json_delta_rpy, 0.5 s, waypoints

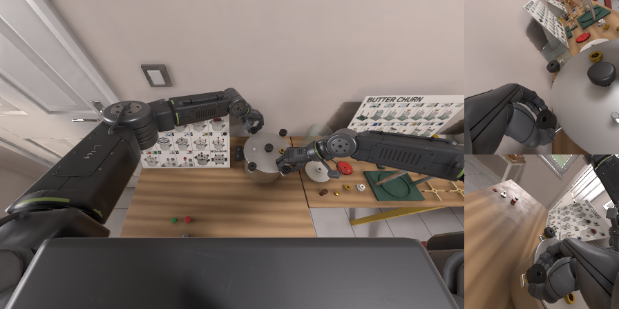R 380 -205 163, 0 0 -100, 22 98 0, 26, tips 13 20 104, 20 59 105, 5 58 105, -9 34 48, -18 34 44. L 572 -97 164, 0 -1 -100, -49 87 -1, 27, tips 13 -20 104, 20 -60 105, 5 -59 105, -8 -36 48, -18 -35 43. Base. Head 0 58. Camera 123 -3 678, 53 0 -85, 0 -100 0

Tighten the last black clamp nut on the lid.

{"right": {"position": {"x": 0.2, "y": 0.6, "z": 0.4}, "rotation": {"roll": -0.4, "pitch": 0.1, "yaw": 21.5}, "grip": 0.38, "thumb": {"thumb_x": -0.1, "thumb_y": -2.5, "thumb_z": 0.2}, "index": {"index_x": 0.3, "index_y": 2.8, "index_z": 0.2}, "middle": {"middle_x": 0.0, "middle_y": 3.1, "middle_z": 0.4}, "ring": {"ring_x": 0.3, "ring_y": -0.3, "ring_z": 0.1}, "little": {"little_x": 0.4, "little_y": 0.0, "little_z": -0.1}}, "left": {"position": {"x": 0.3, "y": 1.0, "z": 0.3}, "rotation": {"roll": 0.6, "pitch": 0.0, "yaw": 21.5}, "grip": 0.37, "thumb": {"thumb_x": 0.2, "thumb_y": 1.6, "thumb_z": 0.1}, "index": {"index_x": 0.2, "index_y": -1.8, "index_z": 0.3}, "middle": {"middle_x": 0.1, "middle_y": -2.4, "middle_z": 0.1}, "ring": {"ring_x": 0.0, "ring_y": -0.1, "ring_z": 1.0}, "little": {"little_x": 0.2, "little_y": 0.0, "little_z": 0.2}}}
